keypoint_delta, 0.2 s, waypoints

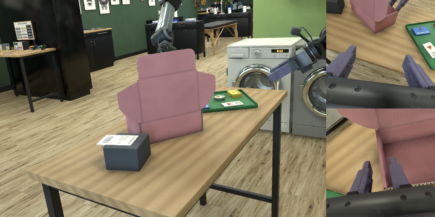R 61 334 1241, 29 70 -65, -92 0 -40, 36. L 357 252 1077, -79 54 28, 36 5 93, 94. Base. Camera 460, -3 30 95, 100 9 0

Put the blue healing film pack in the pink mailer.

R500501502500500501500500501 L500501501500499501500499501 B500500500
